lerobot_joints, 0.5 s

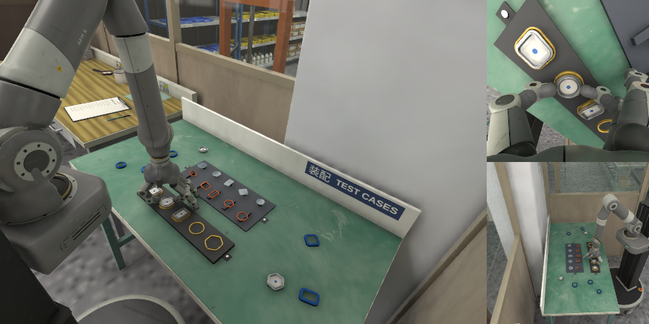R joints 4 39 -8 139 62 6 -9, 380 -65 18, 0 0 -100, 42 -91 0, 40, tips 0 -32 158, 30 106 171, 0 32 160, -30 105 171. Torso joints 827. Base. Camera -180 -493 685, 78 22 -58, 31 -95 6
{"j1.pos": 3.6, "j2.pos": 38.6, "j3.pos": -7.9, "j4.pos": 139.3, "j5.pos": 61.9, "j6.pos": 6.4, "j7.pos": -9.4, "grip.pos": 26, "thumb_x.pos": 0.0, "thumb_y.pos": -31.7, "thumb_z.pos": 158.4, "index_x.pos": 30.3, "index_y.pos": 105.6, "index_z.pos": 170.9, "middle_x.pos": 0.0, "middle_y.pos": 31.6, "middle_z.pos": 160.2, "ring_x.pos": -30.3, "ring_y.pos": 104.7, "ring_z.pos": 170.8, "t1.pos": 826.5, "forward.pos": 0.0, "left.pos": 0.0, "turn_left.pos": 0.0}

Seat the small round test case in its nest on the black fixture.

{"j1.pos": 3.9, "j2.pos": 38.7, "j3.pos": -7.7, "j4.pos": 139.3, "j5.pos": 62.0, "j6.pos": 6.3, "j7.pos": -9.4, "grip.pos": 32, "thumb_x.pos": 0.0, "thumb_y.pos": -37.2, "thumb_z.pos": 159.4, "index_x.pos": 30.3, "index_y.pos": 119.8, "index_z.pos": 160.8, "middle_x.pos": 0.0, "middle_y.pos": 36.1, "middle_z.pos": 162.2, "ring_x.pos": -30.3, "ring_y.pos": 119.9, "ring_z.pos": 160.7, "t1.pos": 826.5, "forward.pos": 0.1, "left.pos": 0.0, "turn_left.pos": 0.0}
